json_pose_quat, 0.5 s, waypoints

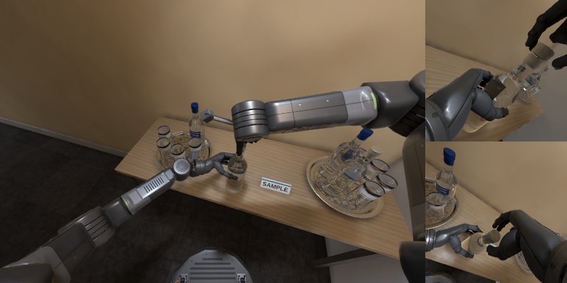R 425 -97 289, 0 0 -100, 94 -35 0, 45, tips 15 17 124, 24 76 125, 7 76 126, -10 41 66, -22 40 59. L 423 -99 148, -36 -89 -27, -93 38 -1, 64, tips 18 -7 124, 22 -86 125, 5 -87 125, -12 -87 122, -27 -84 109. Base. Head 0 47. Camera 74 1 696, 67 0 -74, 0 -100 0
{"right": {"position": [0.425, -0.097, 0.289], "rotation": [0.001, 0.822, 0.570, 0.000], "gripper": 0.045, "thumb": [0.015, 0.017, 0.124], "index": [0.024, 0.076, 0.125], "middle": [0.007, 0.076, 0.126], "ring": [-0.010, 0.041, 0.066], "little": [-0.022, 0.040, 0.059]}, "left": {"position": [0.423, -0.099, 0.148], "rotation": [0.500, 0.442, -0.662, 0.342], "gripper": 0.064, "thumb": [0.018, -0.007, 0.124], "index": [0.022, -0.086, 0.125], "middle": [0.005, -0.087, 0.125], "ring": [-0.012, -0.087, 0.122], "little": [-0.027, -0.084, 0.109]}, "base": [0.000, 0.000, 0.000], "head": [-0.001, 0.821]}

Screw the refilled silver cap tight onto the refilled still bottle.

{"right": {"position": [0.425, -0.099, 0.290], "rotation": [-0.001, 0.468, 0.884, 0.000], "thumb": [0.015, 0.016, 0.124], "ring": [-0.010, 0.040, 0.065], "little": [-0.021, 0.039, 0.060]}, "left": {"position": [0.424, -0.098, 0.140], "rotation": [0.500, 0.446, -0.661, 0.338], "gripper": 0.050, "thumb": [0.020, -0.057, 0.110], "index": [0.020, -0.060, 0.122], "middle": [0.004, -0.072, 0.123], "ring": [-0.012, -0.081, 0.122], "little": [-0.027, -0.082, 0.109]}, "head": [0.000, 0.820]}
